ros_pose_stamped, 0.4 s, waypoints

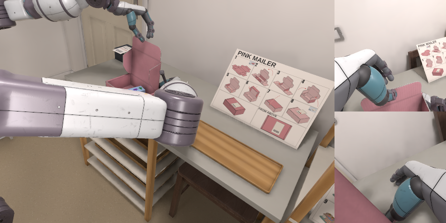R 945 -18 36, 16 86 -48, 98 -19 -1, 112, tips 21 -8 153, 30 124 155, 5 124 155. L 857 29 298, 17 -44 -88, -97 8 -23, 25, tips 22 -36 153, 30 -81 154, 6 -81 154. Base. Camera 135 -665 641, 64 47 -60, 64 -76 9
right_pose: {position: {x: 0.9449, y: -0.0180, z: 0.0362}, orientation: {x: -0.664, y: -0.545, z: -0.393, w: 0.328}}
right_gripper: {position: 0.1115}
right_thumb: {thumb_x: 0.0208, thumb_y: -0.0078, thumb_z: 0.1534}
right_index: {index_x: 0.0296, index_y: 0.1239, index_z: 0.1548}
right_middle: {middle_x: 0.0054, middle_y: 0.1243, middle_z: 0.1548}
left_pose: {position: {x: 0.8573, y: 0.0292, z: 0.2976}, orientation: {x: 0.637, y: -0.731, z: 0.229, w: 0.083}}
left_gripper: {position: 0.0246}
left_thumb: {thumb_x: 0.0215, thumb_y: -0.0358, thumb_z: 0.1528}
left_index: {index_x: 0.0296, index_y: -0.0808, index_z: 0.1542}
left_middle: {middle_x: 0.0057, middle_y: -0.0807, middle_z: 0.1543}
base: {forward: 0.0000, left: 0.0000, turn_left: 0.000}

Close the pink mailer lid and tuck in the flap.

right_pose: {position: {x: 0.9282, y: -0.0070, z: 0.0362}, orientation: {x: -0.664, y: -0.545, z: -0.393, w: 0.328}}
right_gripper: {position: 0.1110}
right_thumb: {thumb_x: 0.0209, thumb_y: -0.0078, thumb_z: 0.1534}
right_middle: {middle_x: 0.0054, middle_y: 0.1244, middle_z: 0.1548}
left_pose: {position: {x: 0.8551, y: 0.0283, z: 0.2687}, orientation: {x: 0.637, y: -0.731, z: 0.229, w: 0.083}}
left_gripper: {position: 0.0248}
left_thumb: {thumb_x: 0.0216, thumb_y: -0.0355, thumb_z: 0.1529}
left_index: {index_x: 0.0296, index_y: -0.0812, index_z: 0.1545}
left_middle: {middle_x: 0.0060, middle_y: -0.0811, middle_z: 0.1543}
